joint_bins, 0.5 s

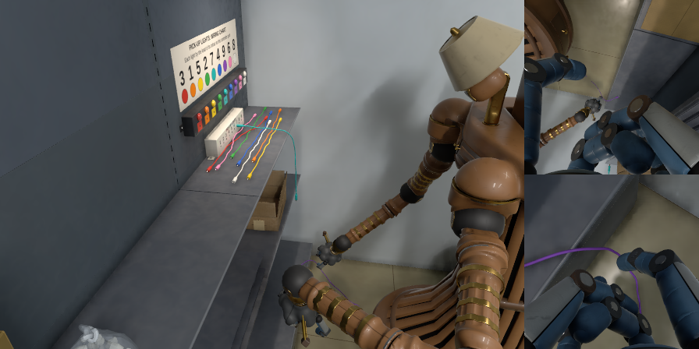R joints 84 39 -126 72 -7 -46 -117, 562 -509 145, 44 -38 -82, -87 7 -50, 0, tips 0 26 137, 22 0 179, 0 -24 95, -22 0 179. L joints 84 83 -97 120 100 -74 -88, 524 356 669, 0 -39 -92, 52 79 -34, 0, tips 0 -27 137, 54 0 179, 0 22 92, -55 0 179. Torso joints 33. Base. Camera 399 1190 1641, 24 -84 -48, -97 -24 -5

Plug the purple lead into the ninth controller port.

114 126 135 112 128 132 125 0 128 128 128 128 128 128 128 128 128 128 128 128 128 128 128 128 128 128 128 0 128 128 128 128 128 128 128 128 128 128 128 128 128 128 128 128
